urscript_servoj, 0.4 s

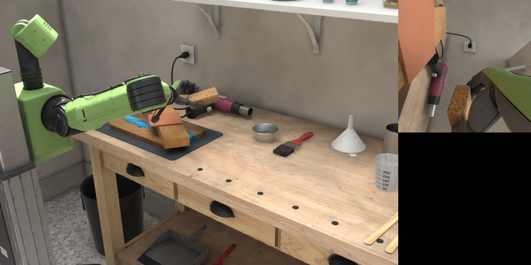R joints -7 114 141 -41 49, 517 -285 153, 81 -41 -42, 53 81 23, 63, tips 15 13 124, 21 97 126, 5 85 127, -12 86 121. Torso joints 533. Camera -652 -1380 739, 67 62 -41, 67 -74 -4
servoj([-0.1239, 1.9896, 2.4570, -0.7083, 0.8551])
rq_move(87)
set_thumb([0.015, 0.013, 0.124])
set_index([0.021, 0.097, 0.126])
set_middle([0.005, 0.085, 0.127])
set_ring([-0.012, 0.086, 0.121])
set_torso([0.533])

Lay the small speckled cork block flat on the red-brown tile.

servoj([-0.1249, 2.0403, 2.3926, -0.3331, 0.8469])
rq_move(127)
set_thumb([0.014, 0.035, 0.121])
set_index([0.021, 0.097, 0.125])
set_middle([0.006, 0.064, 0.122])
set_torso([0.538])
